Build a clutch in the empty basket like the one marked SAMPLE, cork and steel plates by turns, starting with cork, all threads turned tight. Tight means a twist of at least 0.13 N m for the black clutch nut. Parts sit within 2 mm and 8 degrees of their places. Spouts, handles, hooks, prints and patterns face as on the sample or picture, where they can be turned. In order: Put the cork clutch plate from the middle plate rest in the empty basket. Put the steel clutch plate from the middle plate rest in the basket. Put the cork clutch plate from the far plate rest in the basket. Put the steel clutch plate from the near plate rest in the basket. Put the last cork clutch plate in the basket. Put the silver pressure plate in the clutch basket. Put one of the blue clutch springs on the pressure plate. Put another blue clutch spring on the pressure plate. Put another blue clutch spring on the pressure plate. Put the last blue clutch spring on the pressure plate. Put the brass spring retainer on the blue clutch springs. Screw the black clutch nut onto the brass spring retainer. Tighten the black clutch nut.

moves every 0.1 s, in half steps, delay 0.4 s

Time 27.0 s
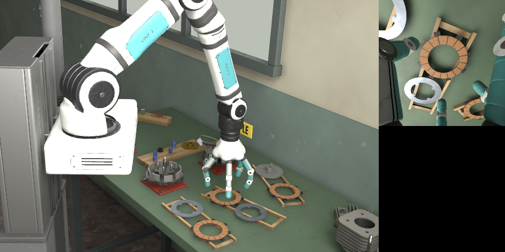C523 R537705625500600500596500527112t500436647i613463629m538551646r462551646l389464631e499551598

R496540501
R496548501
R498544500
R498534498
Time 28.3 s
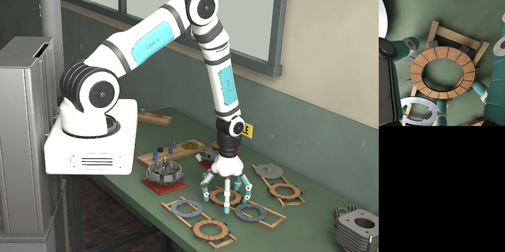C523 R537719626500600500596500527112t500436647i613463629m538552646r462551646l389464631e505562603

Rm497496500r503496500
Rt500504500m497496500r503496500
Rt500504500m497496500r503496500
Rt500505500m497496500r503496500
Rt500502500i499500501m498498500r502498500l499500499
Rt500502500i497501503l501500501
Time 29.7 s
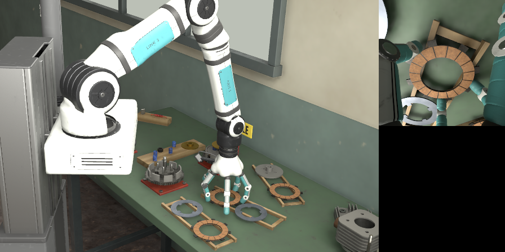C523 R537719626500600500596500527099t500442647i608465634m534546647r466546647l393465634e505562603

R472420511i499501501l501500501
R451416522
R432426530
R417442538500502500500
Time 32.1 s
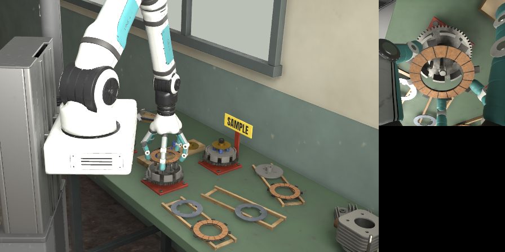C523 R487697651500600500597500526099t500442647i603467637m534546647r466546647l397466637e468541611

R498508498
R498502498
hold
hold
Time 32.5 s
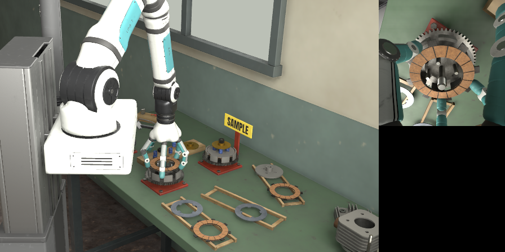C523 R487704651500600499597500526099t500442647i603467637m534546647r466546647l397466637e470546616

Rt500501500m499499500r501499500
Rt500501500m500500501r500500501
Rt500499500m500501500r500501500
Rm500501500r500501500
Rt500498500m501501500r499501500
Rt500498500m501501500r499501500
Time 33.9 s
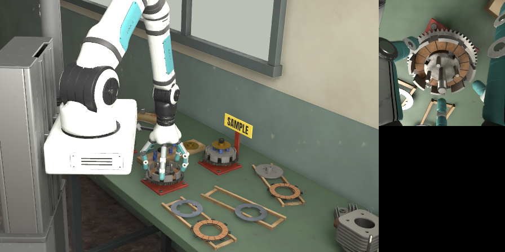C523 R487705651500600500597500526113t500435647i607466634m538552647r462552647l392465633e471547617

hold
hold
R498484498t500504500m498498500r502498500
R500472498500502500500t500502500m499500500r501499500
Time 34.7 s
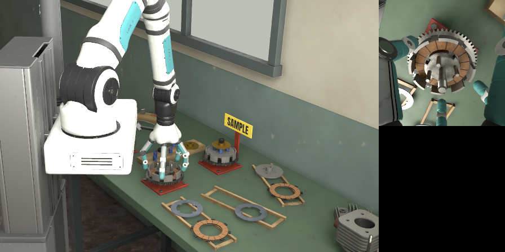C523 R487704651500600500597500526114t500435647i613463629m538552647r462553647l388464629e471546616

R580486444500530500500i501499499m499499500r501498500l500500499
R584490440500534500500t500502500i499500501m499498500r501498500l501500500
R584494440500536500500t500500499i502499498m500500499r500499500l498499498
R582498442500536498500t500500499l499500500
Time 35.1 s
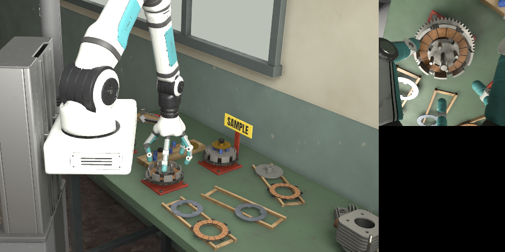C523 R492696648500600500598500519110t500437647i612464630m537551647r463551647l387464630e471541610

R580500444498536498500t500499500m500501500
R580502444498536500500l499500500
R579506446500536500500
R578510443500536498500
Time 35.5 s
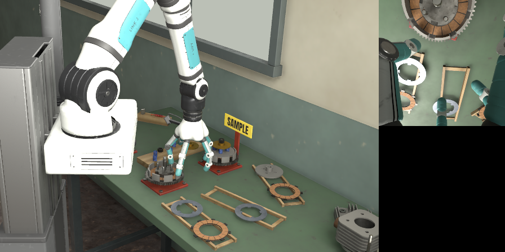C523 R510694635499600500600501494106t500439647i612464630m536549647r464550647l389464630e481540601

R580512442498534498500
R580514442498534498500
R575520447500532498500
R569526452500528498500
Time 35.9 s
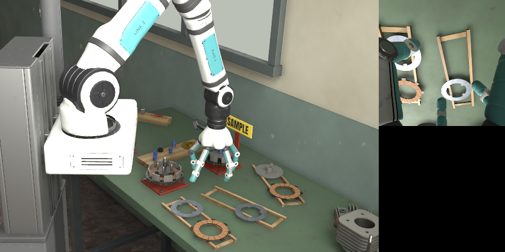C523 R528695623499600500594501467108t500438647i613463629m536550647r464549647l388464630e491542594

R553528460500522498500
R536528472500516500500
R520522484500510500500
R509516493500506498500
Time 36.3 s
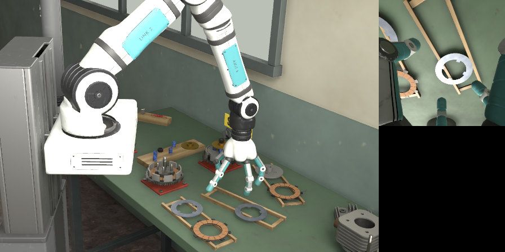C523 R546699611500600500583500444108t500438647i613463629m536550647r464549647l388464630e502547588

R501508496
hold
hold
hold
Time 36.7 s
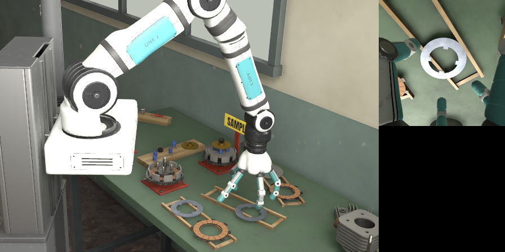C523 R555705605499600500575501434108t500438647i613463629m536550647r464549647l388464630e509554585

R498508500
R498522500
R498536498
R498542498
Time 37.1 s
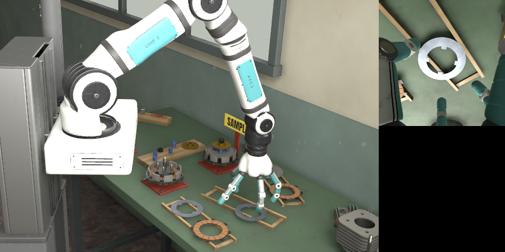C523 R555707605500600500574500433108t500438647i613463629m536550647r464549647l388464630e509555585

R498538498
R496530499
R498520500
R498512498
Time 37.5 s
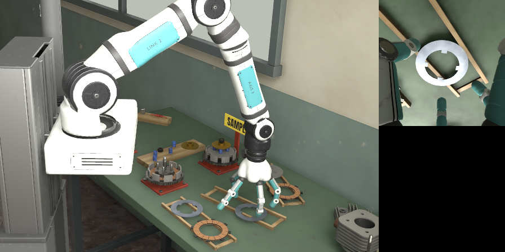C523 R555713605500600500574500433108t500438647i613463629m536550647r464549647l388464630e512558586

hold
hold
hold
Rt500503500m498497500r502498500
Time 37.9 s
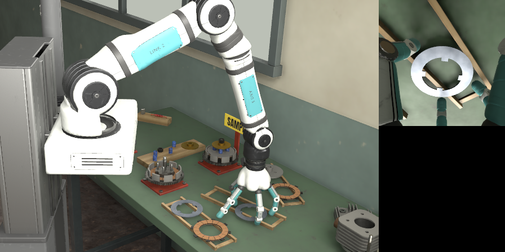C523 R555719605500600500574500433108t500438647i613463629m536550647r464549647l388464630e515564588

Rt500505500m497496500r503496500
Rt500505500m497496500
Rt500505500m497496500r503496500
Rt500505500m497496500r503496500
Rt500499500m500499500r500500499
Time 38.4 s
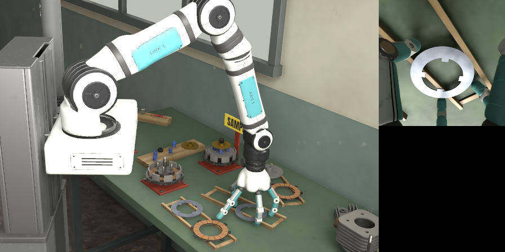C523 R555719605500600500574500433105t500439647i613463629m535549647r464549647l388464630e515564588

Rt500503500i498501502m499497500r502498500l500500499
Ri495501504l502501502
Rt500505500i494502505m498498500l503501503
Ri494502505m497498500r502497500l502501502
Rl502500501
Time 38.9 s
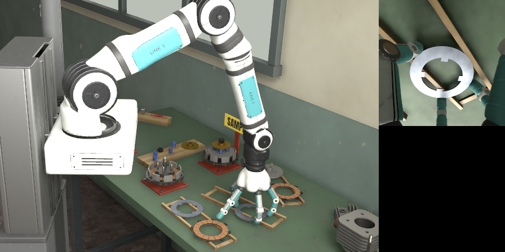C523 R555719605500600500574500433098t500443647i613463629m533546647r467546647l388464630e515564588

Ri496501503m498497499l502500501
Ri496501503l501500501
R498492498i496501503l504501503
R498478498
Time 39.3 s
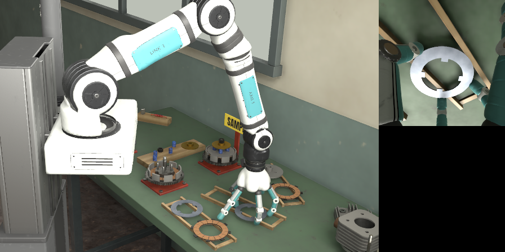C523 R555719605500600500574500433097t500444647i607465634m533546647r467546647l392465634e515564588

R494456503500496500500i498501502m498497500l501501501
R483432510500492500500l501501501
R465422522500488500500
R443426535500484500500l501500500
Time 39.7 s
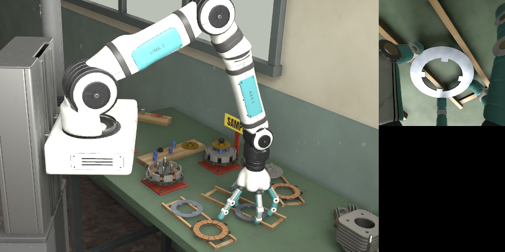C523 R555718605500600500574500433097t500444647i602467637m533546646r467545647l395466636e515564587

R428438545500482500500
R421450552500482500500l501500500
R417460554500480502500l502500501
R414466556500480502500
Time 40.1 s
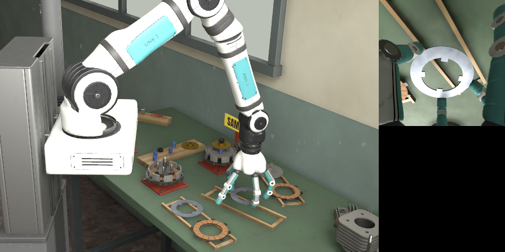C523 R550704609500600500579500438097t500444647i601467639m533546646r467545647l397467638e508554587

R414474556500480500500
R412480555500480500500
R410484557502478502500
R410488557502478502500
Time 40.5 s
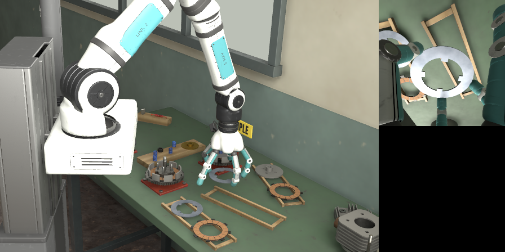C523 R532694620500600500587500450097t500444647i601467639m533546646r467545647l399467638e494543592

R412492557500480500500
R412498559500482500500
R414504556502482502500
R423510549502484502500
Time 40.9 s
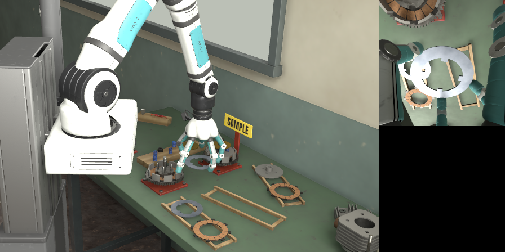C523 R513690633500600500594500465097t500444647i601467639m533546646r467545647l399467638e482538598

R441518539502488500500
R461530525502492500500
R478540511
R492548503
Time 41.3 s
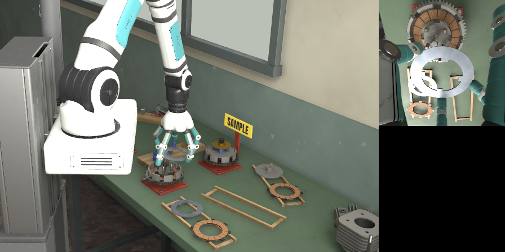C523 R494691646500600499598499479097t500444647i601467639m533546646r467545647l399467638e472537605

R498544500
R500530498
R501514496
R499504496500500500500
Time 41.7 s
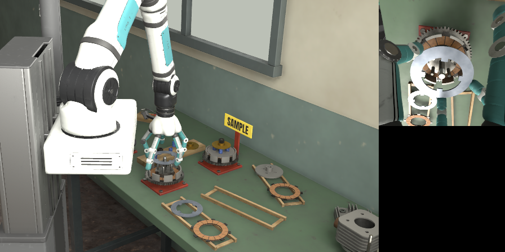C523 R487699651501600500599499483097t500444647i601467639m533546646r467545647l399467638e469542612

hold
hold
hold
Rt500502500m498499500r501499500
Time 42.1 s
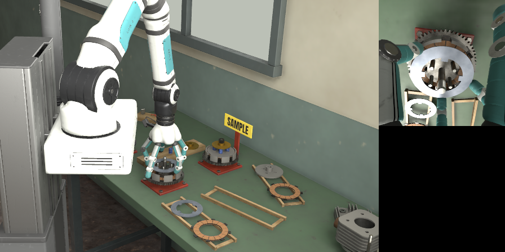C523 R487705651500600500599500483097t500444647i601467639m533546646r467545647l399467638e471547617

Rt500499500m500500501r500500501
Rm501500500r500501500
Rt500499500m501500500r500501500
Rt500499500m501501500r499501500
Rt500496500i505498496m502504500r497503500l495498496
Rt500495500i508497493m503504500r497504500l492498494
Ri509497493l491498494
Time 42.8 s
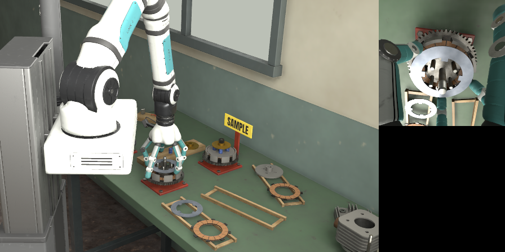C523 R487705651500600500599500483099t500443647i601467639m534547647r466546648l399467638e471547617

Ri507498494l494498495
Ri504499496l496499496
hold
Rl497499498
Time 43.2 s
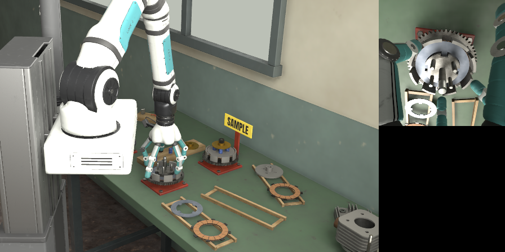C523 R487705651500600500599500483105t500439647i605466636m535549647r465549647l395466636e471547617

Ri502499498
Ri505498496
hold
R500492500t500498500m501502500r499502500
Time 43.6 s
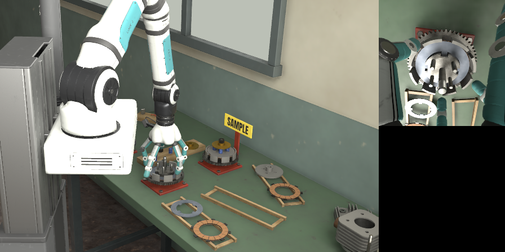C523 R487705651500600500599500483108t500438647i608465633m537550647r464550647l389464630e471547617

R500480500r499502500
R504462497500498500500r499502500
R515442496500496500500r499501499
R539438493500494500500
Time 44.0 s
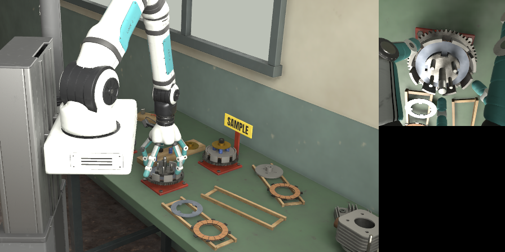C523 R487705651500600500599500483109t500438647i611464630m537550647r464550647l387463629e471547617

R568444490500492500500
R588458487500492500500
R597472486500490500500
R600484487500490500500
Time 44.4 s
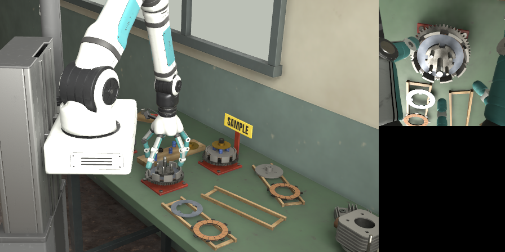C523 R489695651500600500599500485112t500436647i613463629m537552647r462552647l387463629e469542612

R601492485500490500500
R601496485500488498500
R601498485498488498500
R601498485498488498500
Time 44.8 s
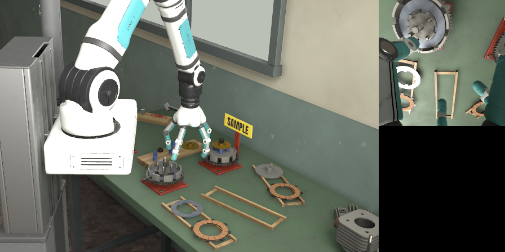C523 R509687648500600500600500493113t500436647i613463629m537552647r462552646l387463629e475538604

R600498487500488498500
R599498486500488500500
R599500484500488500500
R599506484500488498500
